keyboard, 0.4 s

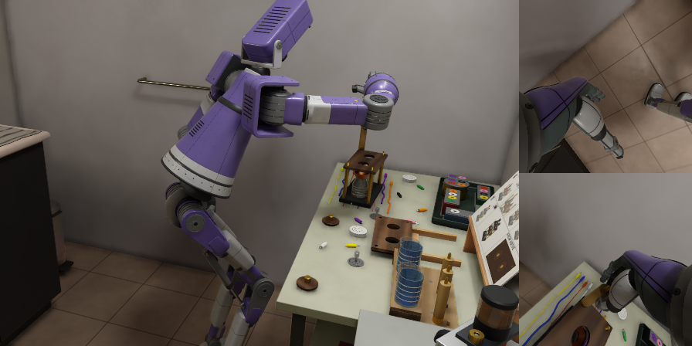R 444 497 1836, 0 100 -1, 13 1 99, 33, tips 15 23 124, 24 70 125, 6 71 125, -10 41 65. L -199 1027 1923, -25 59 -76, -7 -80 -60, 96, tips 15 12 123, 21 -106 124, 4 -106 125, -13 -107 122. Base. Camera 1512, 2 37 93, 100 -5 0

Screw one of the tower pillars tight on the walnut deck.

R> q41
